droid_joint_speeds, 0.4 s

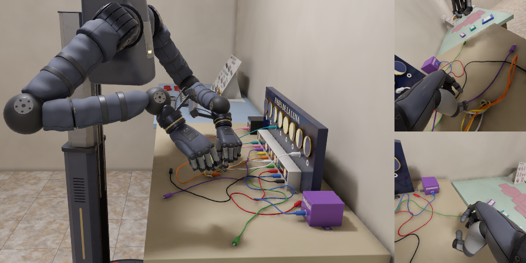R joints -43 43 13 143 10 -65 79, 335 -330 152, 22 26 -94, 77 -64 0, 10, tips 17 29 107, 18 65 107, 7 43 74, -10 40 66, -21 39 59. L joints 29 27 -69 104 43 -46 -2, 381 -49 49, -3 -15 -99, -39 91 -12, 11, tips 15 -29 124, 15 -65 125, 6 -43 75, -10 -40 66, -21 -39 60. Torso joints 824. Base. Camera 375 -1306 558, -6 95 -30, 100 8 2

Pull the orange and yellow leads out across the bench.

[0.00, 0.00, 0.00, 0.00, 0.00, 0.00, 0.00, 0.90, 0.000, 0.000, 0.000, 0.000, 0.000, 0.000, 0.000, 0.000, 0.000, 0.000, 0.000, 0.000, 0.000, 0.000, 0.000, -0.05, 0.03, -0.03, -0.08, 0.01, 0.11, -0.07, 0.89, 0.000, 0.000, 0.000, 0.000, 0.000, 0.000, 0.000, 0.000, 0.000, 0.000, 0.000, 0.000, 0.000, 0.000, 0.000, 0.000, 0.000, 0.000, 0.000]
